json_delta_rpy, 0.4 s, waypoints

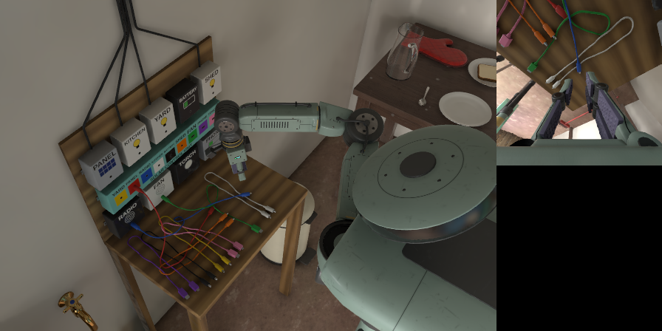R 651 -148 131, -8 -11 -99, 78 -63 0, 23. Base. Camera 81 568 1250, 39 -51 -77, -80 -60 0

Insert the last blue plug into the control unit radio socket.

{"arm": {"position": {"x": -2.0, "y": -1.5, "z": -83.5}, "rotation": {"roll": 3.2, "pitch": -3.3, "yaw": 2.4}}, "base": {"forward": 0.1, "left": 0.0, "turn_left": 0.0}}
